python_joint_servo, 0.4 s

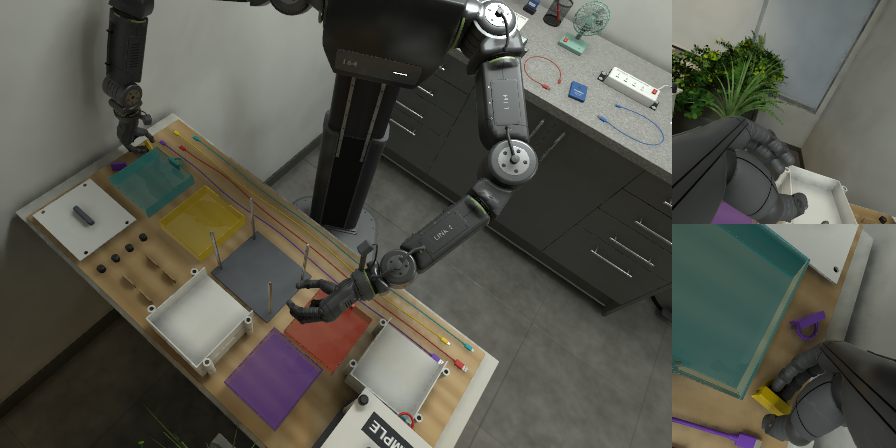R joints 30 90 -100 77 112 -18 18, 178 -606 35, -38 33 -86, 61 -61 -51, 22, tips 13 22 105, 20 57 105, 5 57 105, -8 34 55, -18 33 50. L joints 73 18 -100 61 -6 14 158, 634 -78 261, -16 -89 -42, -98 18 0, 28, tips 13 -19 104, 20 -59 105, 5 -60 105, -9 -34 55, -18 -33 50. Torso joints 944. Base. Camera 912 -64 1010, -52 4 -85, -15 98 14
right.servo_j([0.528, 1.575, -1.747, 1.345, 1.963, -0.310, 0.321])
right.gripper.move(0.022)
right.move_thumb(0.013, 0.022, 0.105)
right.move_index(0.020, 0.057, 0.105)
right.move_middle(0.005, 0.057, 0.105)
right.move_ring(-0.008, 0.034, 0.055)
right.move_little(-0.018, 0.033, 0.050)
left.servo_j([1.275, 0.316, -1.739, 1.069, -0.113, 0.242, 2.759])
left.gripper.move(0.028)
left.move_thumb(0.013, -0.019, 0.104)
left.move_index(0.020, -0.059, 0.105)
left.move_middle(0.005, -0.060, 0.105)
left.move_ring(-0.009, -0.034, 0.055)
left.move_little(-0.018, -0.033, 0.050)
torso.move(0.944)
base.move(0.000, 0.000, 0.000)

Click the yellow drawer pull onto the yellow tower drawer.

right.servo_j([0.527, 1.573, -1.748, 1.345, 1.958, -0.308, 0.326])
right.gripper.move(0.012)
right.move_thumb(0.013, 0.027, 0.105)
right.move_index(0.020, 0.051, 0.105)
right.move_middle(0.005, 0.052, 0.105)
right.move_little(-0.017, 0.033, 0.049)
left.move_index(0.020, -0.060, 0.105)
left.move_middle(0.005, -0.061, 0.105)
left.move_little(-0.018, -0.033, 0.049)
